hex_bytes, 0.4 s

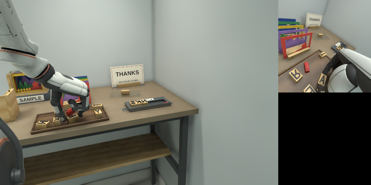R -261 291 655, -13 98 16, 79 0 62, 22, tips 22 36 177, 21 97 178, 9 62 105, -14 57 94, -30 55 85. Camera 1125, -1 31 95, 100 4 0

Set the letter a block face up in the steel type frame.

7F27E3810800800800F637FE8657E980E78F7E08017FD7D580180C7DA8048117D8
